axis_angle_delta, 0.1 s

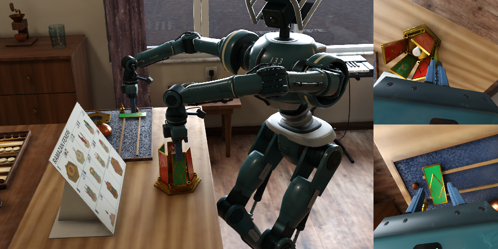R 360 -594 55, -1 0 -100, 51 86 0, 56. L 526 48 142, -1 0 -100, 39 92 0, 4. Base. Camera 1233 1194 880, -49 -76 -42, -83 56 -3

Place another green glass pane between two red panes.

right position: 0.0 0.0 0.0
left position: -0.2 -0.4 -0.1; gripper: 0.0
base: 0.0 0.0 0.0
